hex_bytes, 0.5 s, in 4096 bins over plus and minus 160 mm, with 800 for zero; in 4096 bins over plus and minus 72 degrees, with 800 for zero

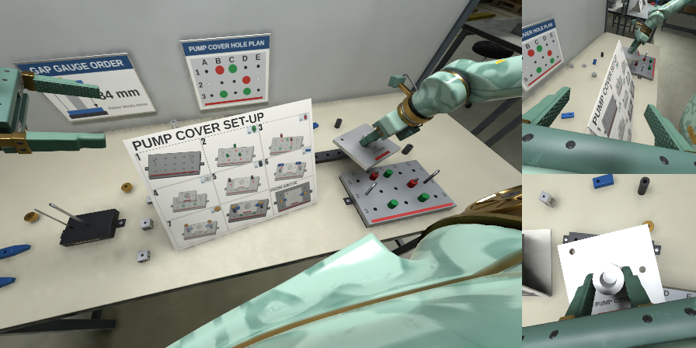R 314 395 418, -21 93 32, 85 1 52, 40. L -261 190 257, 78 44 44, 45 9 -89, 110. Base. Camera 1389, 0 80 59, 100 0 0

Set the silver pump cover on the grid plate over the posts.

2E997569776C80497AFFB800800800800800800000800800800
